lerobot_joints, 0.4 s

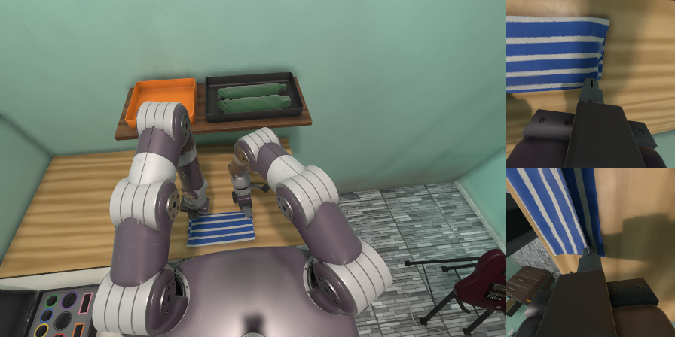R joints -26 67 22 71 6 42 -70, 369 -21 784, -37 -10 -93, 93 0 -37, 2. L joints -9 62 2 122 72 -12 109, 360 184 825, -1 20 -98, 17 97 19, 1. Torso joints 779. Base. Head -6 56. Camera 15 -6 1643, 55 -6 -83, -10 -100 0
{"right_j1.pos": -26.0, "right_j2.pos": 66.6, "right_j3.pos": 22.5, "right_j4.pos": 70.6, "right_j5.pos": 6.4, "right_j6.pos": 42.3, "right_j7.pos": -70.4, "right_grip.pos": 2, "left_j1.pos": -9.3, "left_j2.pos": 61.7, "left_j3.pos": 1.9, "left_j4.pos": 122.4, "left_j5.pos": 71.6, "left_j6.pos": -11.8, "left_j7.pos": 108.7, "left_grip.pos": 1, "t1.pos": 779.5, "forward.pos": 0.0, "left.pos": 0.0, "turn_left.pos": 0.0, "pan.pos": -5.7, "tilt.pos": 56.1}

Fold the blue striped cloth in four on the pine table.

{"right_j1.pos": -25.9, "right_j2.pos": 66.7, "right_j3.pos": 22.5, "right_j4.pos": 70.6, "right_j5.pos": 6.1, "right_j6.pos": 42.4, "right_j7.pos": -70.3, "right_grip.pos": 4, "left_j1.pos": -9.4, "left_j2.pos": 67.1, "left_j3.pos": -0.4, "left_j4.pos": 119.0, "left_j5.pos": 77.0, "left_j6.pos": -13.6, "left_j7.pos": 103.3, "left_grip.pos": 0, "t1.pos": 779.5, "forward.pos": 0.0, "left.pos": 0.0, "turn_left.pos": 0.0, "pan.pos": -5.6, "tilt.pos": 56.1}
